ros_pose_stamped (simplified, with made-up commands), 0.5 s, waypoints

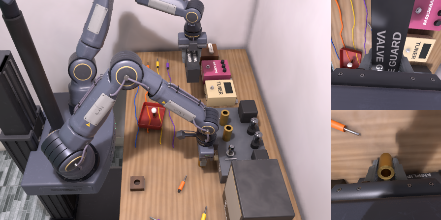R 523 -138 37, -1 1 -100, -1 100 1, 31. L 505 254 192, 0 0 -100, 100 1 0, 49. Base. Camera 375 -789 1050, 1 66 -75, 100 -3 -1
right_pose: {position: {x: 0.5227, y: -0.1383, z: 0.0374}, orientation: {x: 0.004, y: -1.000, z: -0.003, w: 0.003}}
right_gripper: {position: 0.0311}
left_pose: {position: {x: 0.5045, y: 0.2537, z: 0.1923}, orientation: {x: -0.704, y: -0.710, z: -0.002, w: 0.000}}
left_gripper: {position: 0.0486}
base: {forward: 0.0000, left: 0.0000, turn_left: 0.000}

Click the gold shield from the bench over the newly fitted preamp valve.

right_pose: {position: {x: 0.5381, y: -0.1384, z: 0.1470}, orientation: {x: 0.004, y: -1.000, z: -0.003, w: 0.003}}
right_gripper: {position: 0.0000}
left_pose: {position: {x: 0.5044, y: 0.2538, z: 0.1927}, orientation: {x: -0.704, y: -0.710, z: -0.002, w: 0.000}}
left_gripper: {position: 0.0386}
base: {forward: -0.0001, left: 0.0002, turn_left: 0.000}
